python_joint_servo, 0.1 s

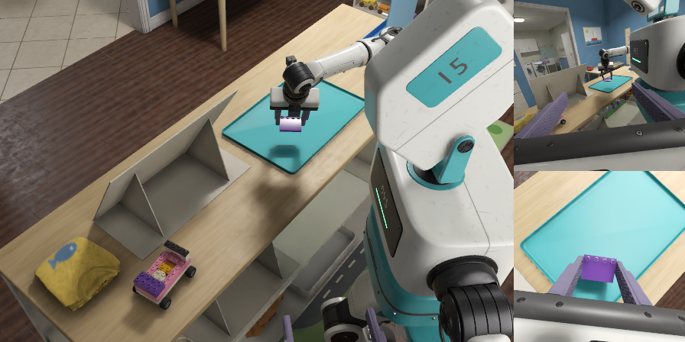R joints 104 104 -106 133 -115 104 121, 264 -522 86, -1 -42 -91, -100 6 -1, 63. L joints -7 46 39 123 -38 89 -47, 280 224 303, 5 -100 -7, -100 -5 0, 128. Torso joints 331. Base. Camera 422 625 1099, -4 -68 -73, -100 5 0
right.servo_j([1.823, 1.811, -1.845, 2.328, -2.009, 1.814, 2.109])
right.gripper.move(0.063)
left.servo_j([-0.125, 0.797, 0.684, 2.152, -0.657, 1.559, -0.825])
left.gripper.move(0.128)
torso.move(0.331)
base.move(0.000, 0.000, 0.000)

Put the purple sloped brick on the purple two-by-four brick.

right.servo_j([1.803, 1.651, -1.828, 2.402, -1.981, 1.799, 2.125])
right.gripper.move(0.053)
